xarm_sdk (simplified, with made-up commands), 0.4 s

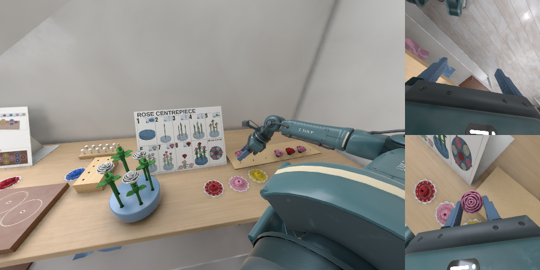R 346 -543 80, 45 21 -87, 42 -91 0, 45. L 338 331 189, 0 0 -100, 0 100 0, 110. Base. Head -43 30. Camera 96 -61 481, 64 -59 -50, -68 -73 0
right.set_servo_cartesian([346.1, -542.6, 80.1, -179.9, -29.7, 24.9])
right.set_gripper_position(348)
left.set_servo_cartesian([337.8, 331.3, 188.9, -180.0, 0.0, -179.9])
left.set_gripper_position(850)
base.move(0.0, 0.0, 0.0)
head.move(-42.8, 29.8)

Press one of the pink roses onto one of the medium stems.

right.set_servo_cartesian([396.0, -457.4, 122.1, -179.7, -29.8, 48.0])
right.set_gripper_position(271)
left.set_servo_cartesian([338.0, 331.3, 188.7, -180.0, 0.0, -179.9])
base.move(0.2, 0.1, 0.0)
head.move(-42.7, 29.8)
